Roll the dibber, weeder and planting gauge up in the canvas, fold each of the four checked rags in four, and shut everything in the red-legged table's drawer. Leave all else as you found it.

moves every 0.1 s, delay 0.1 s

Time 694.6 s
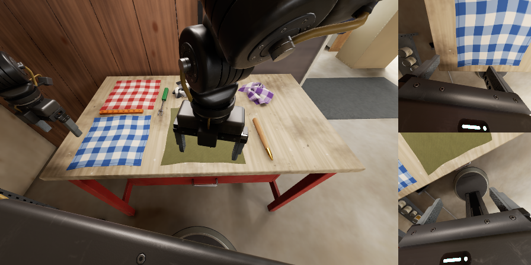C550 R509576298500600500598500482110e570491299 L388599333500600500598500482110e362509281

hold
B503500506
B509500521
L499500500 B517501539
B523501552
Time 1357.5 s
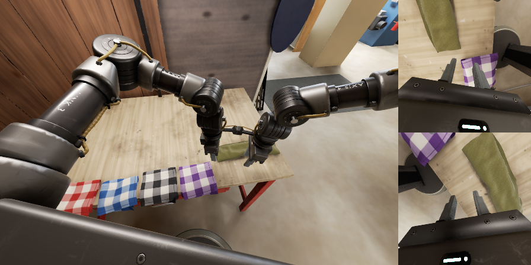C550 R552637328486599502519500598039e612534305 L520637334513599498482500402038e458544343

B489501429
B489501433
B489501440
B491501450
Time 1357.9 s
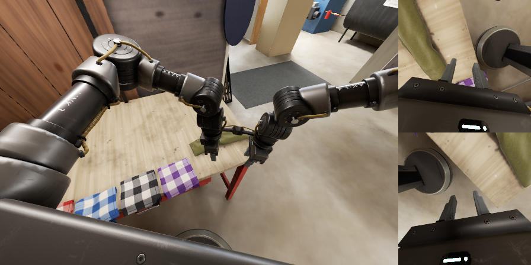C550 R552637328486599503519500598039e611534306 L520637334513599498482500402038e457544343

R498499500e498495500 B493500459
L498500501 B495500470
R498500502 B497500481
L498500501 B498500493
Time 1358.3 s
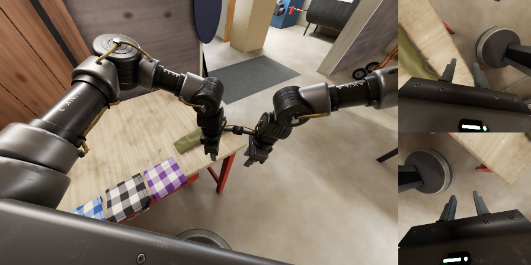C550 R551637328486599503518500598039e609532309 L520637334513599498482500402038e455543343

B491500499
R499500500 B478500501
B464500501
B452500500
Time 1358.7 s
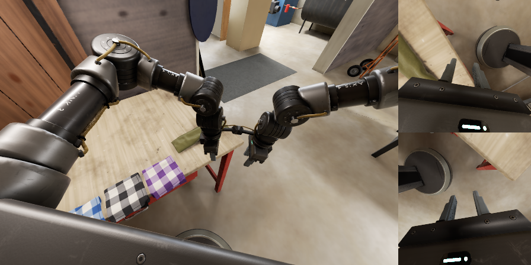C550 R551637327486599502518501598039e608532304 L519637333513599497482500402038e454543337

B445500500
B442500500
B443500500
B450500500
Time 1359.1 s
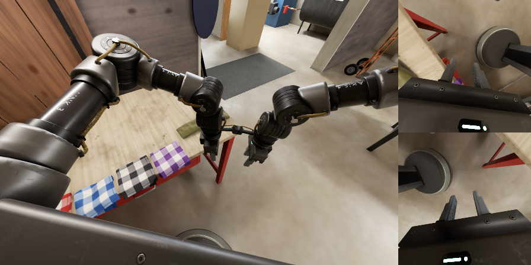C550 R552636329486599503518500598039e608533308 L520636335514599498482501402038e454544341

B460500500
B473500500
R500501502 B486500500
B496500505
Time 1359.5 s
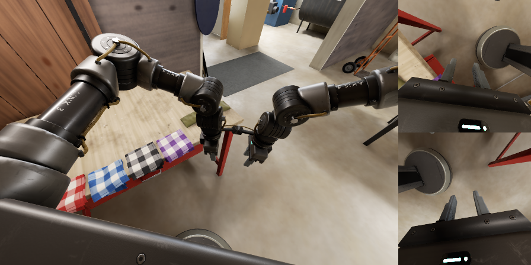C550 R552637329486599503519500598039e609533310 L520636334514599498482501402038e455544343

B499500514
B497500526
R498499499 L498499499 B494500537
B492500548
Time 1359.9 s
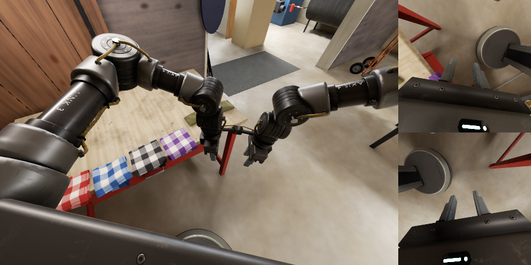C550 R551637328486599502519500598039e606532309 L519637334513599498482500402038e452543340

B490500557
R499500501 L499500501 B489499565
B489499571
L499500500 B488499575
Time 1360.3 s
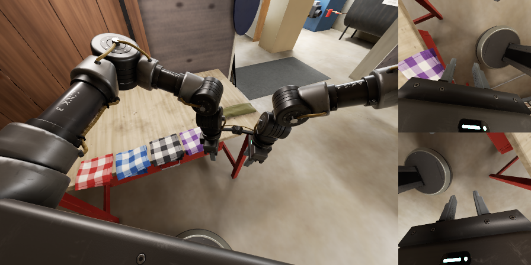C550 R551637328486599503519500598039e605533312 L519637334513599498482500402038e450543340

B487499577
B487499577
B488499577
L500500500 B488499572
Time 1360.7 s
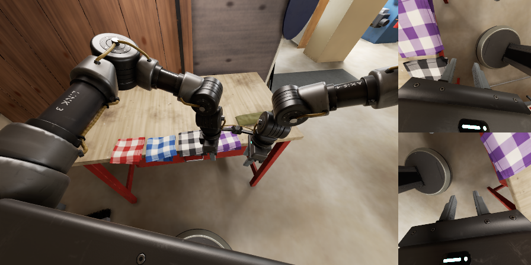C550 R551637328486599502518500598039e606533312 L519637334514599498482500402038e451543341

B489499568
B490499561
B491499554
B493500544
